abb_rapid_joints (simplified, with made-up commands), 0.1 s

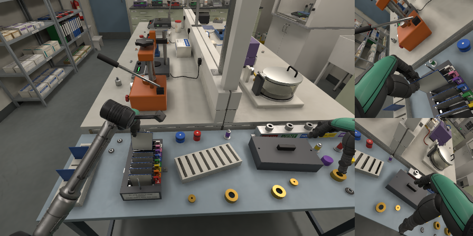R joints 43 115 -60 127 80 -34 27, 360 -424 277, 0 1 -100, 100 0 0, 96, tips 15 -12 123, 21 106 124, 4 106 125, -13 107 122, -28 104 102. L joints 22 14 -25 107 -2 -87 28, 519 136 203, 7 9 -99, -100 -6 -8, 0, tips 14 -41 124, 24 -52 125, 6 -53 125, -10 -43 56, -22 -42 51. Torso joints 441. Base. Head -2 41. Camera 85 -3 648, 75 -3 -66, -4 -100 0
T_ROB_R: MoveAbsJ [43.3,114.8,-59.9,127.0,79.8,-33.7,27.2], v10, fine, tool0;
T_ROB_R: g_MoveTo 96.0;
T_ROB_R: Set_thumb [15.0,-12.1,123.1];
T_ROB_R: Set_index [21.1,105.7,124.2];
T_ROB_R: Set_middle [4.0,106.4,125.3];
T_ROB_R: Set_ring [-12.5,106.7,121.6];
T_ROB_R: Set_little [-28.1,104.4,102.2];
T_ROB_L: MoveAbsJ [22.0,13.7,-25.4,107.1,-2.0,-86.6,28.1], v10, fine, tool0;
T_ROB_L: g_MoveTo 0.0;
T_ROB_L: Set_thumb [14.4,-40.7,123.9];
T_ROB_L: Set_index [23.6,-51.7,125.4];
T_ROB_L: Set_middle [6.0,-53.2,124.8];
T_ROB_L: Set_ring [-10.4,-42.6,55.8];
T_ROB_L: Set_little [-22.0,-42.0,51.1];
Set_torso [440.6];
Set_base [0.0,0.0,0.0];
Set_head [-2.1,41.0];

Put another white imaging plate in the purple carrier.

T_ROB_R: MoveAbsJ [43.3,114.8,-59.9,127.0,79.7,-33.7,27.3], v10, fine, tool0;
T_ROB_R: Set_thumb [14.9,-12.0,123.1];
T_ROB_R: Set_index [21.1,105.6,124.2];
T_ROB_R: Set_ring [-12.6,106.7,121.6];
T_ROB_L: MoveAbsJ [21.5,13.8,-25.2,107.2,-1.9,-85.9,28.3], v20, fine, tool0;
T_ROB_L: Set_thumb [17.8,-58.9,116.1];
T_ROB_L: Set_index [21.2,-42.5,121.5];
T_ROB_L: Set_middle [5.8,-45.8,120.6];
T_ROB_L: Set_ring [-10.2,-42.5,55.7];
T_ROB_L: Set_little [-21.4,-41.6,51.6];
Set_base [0.0,0.1,0.0];
